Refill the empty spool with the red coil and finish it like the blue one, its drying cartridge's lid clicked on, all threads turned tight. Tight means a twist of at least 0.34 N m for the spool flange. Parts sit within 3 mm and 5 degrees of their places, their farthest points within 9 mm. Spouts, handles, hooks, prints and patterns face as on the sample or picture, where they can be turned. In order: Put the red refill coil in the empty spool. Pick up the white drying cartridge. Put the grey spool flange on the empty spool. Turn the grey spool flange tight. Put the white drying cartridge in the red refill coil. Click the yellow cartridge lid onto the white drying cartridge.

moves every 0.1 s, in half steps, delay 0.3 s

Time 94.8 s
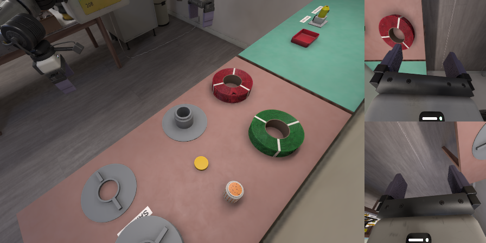C555 R390598367507600498543495410094e308571380 L510585429497600491454506588094e516560512

hold
B504500500
B513500500
B525500500
B538500500
B548500499
B556500499
B561500499
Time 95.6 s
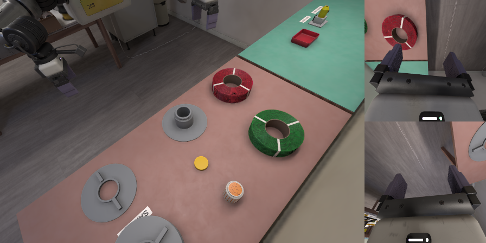C555 R394598361507600498543495410094e311571376 L515585424497600491454506588094e519560508

B562500500
B561500500
B558500499
B552500499
B544500500
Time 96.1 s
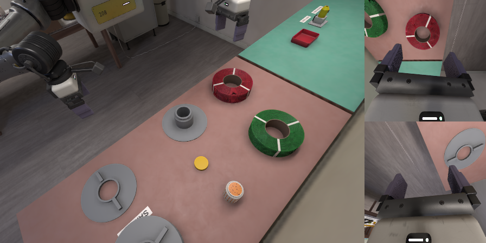C555 R416598337507600497543494410094e331571353 L537584399497600491454507588094e540560485

B533500500
B521500500
B509500500
hold
hold
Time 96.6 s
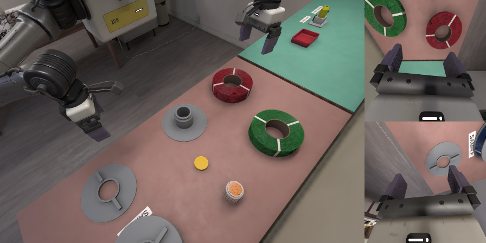C555 R432598318507600497543494410094e349571333 L553584380497600491454507589094e557560464

hold
hold
hold
hold
R513506509501498498500 L501510513499498502500
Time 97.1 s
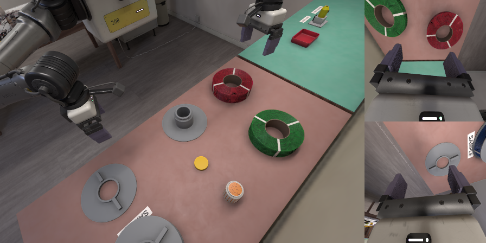C555 R432598318507600498543495410094e350571332 L553585380497600491454506589094e559560463

R530512519502496497500 L506520528498494506500
R551520535503494495500 L512534548496490510500
R566526545504492493500 L515544562494486513500
R578532552507490493500 L515554574493484515500
R583532556508488491500 L515558576492482516500
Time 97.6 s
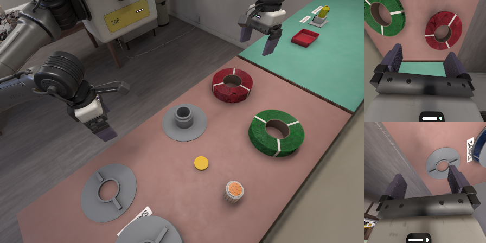C555 R437600321509600499545495411094e352572331 L554587384494599490451506587094e560561466

R583532556506490490500 L516564575492482516500
R583532556506490490500 L516568572492482516500
R584532554506488490500e571528500 L515572569492482516500
R584534554508488491500e572526503 L514574564489482517500
R583532556508490491500 L513578558488482516500
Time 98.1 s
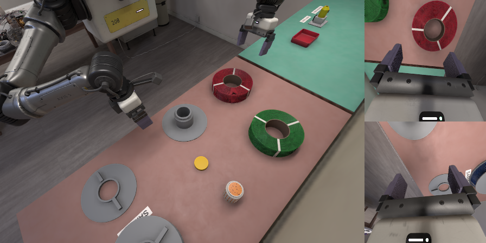C555 R458608335517598506553496415094e369581328 L558603404483597481437504578094e564572490

R583532556508490491500 L512582552489482514500
R583532556508490491500 L511580545490484512500e486512560
R584532554507490493500 L510574537491486511500
R583532556507488493500 L509556527493488507500
R582532554508488491500 L505538518494492506500
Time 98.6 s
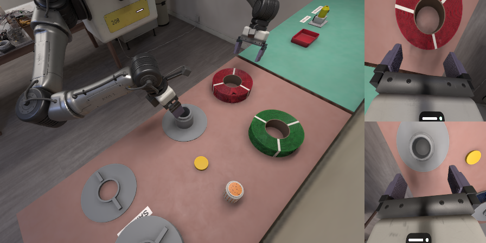C555 R482618350524596515561498421094e390589330 L562625420474591468424501565094e561580514

R582532554508490491500 L502520508
R583532556508490491500e571520534
R583532556508490491500
R583530553509490494500
R576530551509490494500
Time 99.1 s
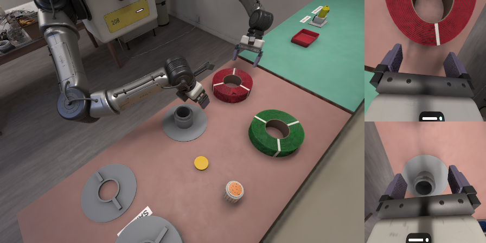C555 R505627366528592526569499427094e411597337 L563636425471587461420500559094e558582522

R570528547507492493500
R554520534506494494500
R537512524504496498500
R517506511501498498500
R505502503
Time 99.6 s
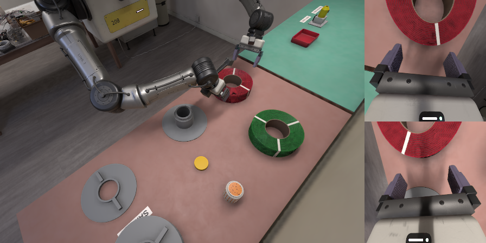C555 R525635380531588535575500434094e430602349 L563636425471587461420500559094e558582522

hold
hold
R498514499494500506500 L500512500508498495500
R498530499485500512500 L498530499516498489500
R500550500481500514500e522494514 L495550497518500487500
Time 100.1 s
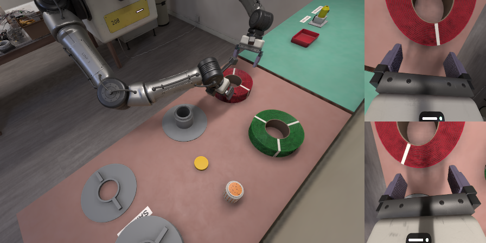C555 R529636382531588537576500435094e434603353 L563636425471587461420500560094e558582522

R503564502484500514500e523500520 L494562494518500487500
R508554510490500508500 L490554489513500491500
R513534518 L487534482
R515514517 L486514481
R514504516 L489504484
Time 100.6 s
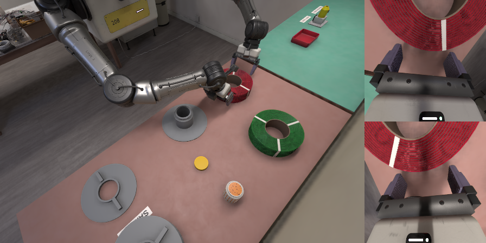C555 R529648383522594526576500435094e438602356 L562648424480594473419500559094e559586516

R511500512 L488502485
hold
hold
R510484514 L486486484
R507464512 L486466481
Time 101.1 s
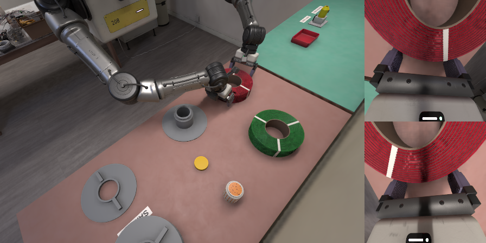C555 R531651385520595524577500436094e441603359 L561650422482595475419500559094e559588513

R495438504502504497500 L478440472496506502500
R482422495503508495500 L468424458495508504500
R466424483505510496500 L452426445493510503500
R450434475505510496500e449482451 L438434437493510503500
R441446470505510496500e440484450 L427446432495510504500
R439454466505508496500 L422456429495510504500
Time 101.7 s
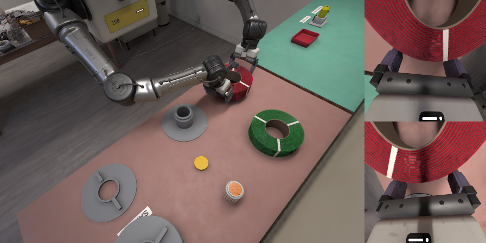C555 R527641383520595523575500433094e438600355 L558641420482596477420499561094e560586511

R437462465503508495500 L420464428493510503500e502502430
R435468464503508495500 L419468427492510505500
R434472462506508494500 L419472427494510506500
R434474462506508494500 L419472427495510504500
R434474462505508496500 L417474426495510504500
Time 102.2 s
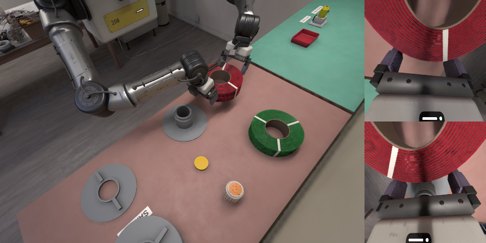C555 R509629371522596520569500428094e421597341 L543629405480596478425500566094e561585496

R435476461503508495500e422486477 L417476426494510506500
R435482461503506495500 L416480427492510505500
R435488461503506495500 L416486427494510506500e473504416
R437498465505508496500 L419496429495510504500e469504418
R444506469504506493500 L425506435495510504500e466510426
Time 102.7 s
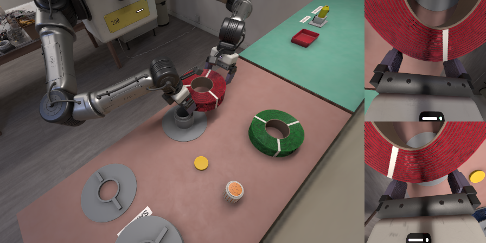C555 R488624357523595519563500422094e398595333 L524624389478596480431499572094e558587476

R461512480504504493500 L438510448494508506500
R479514492503502495500 L454510464494506506500
R501506503 L474504478
hold
hold
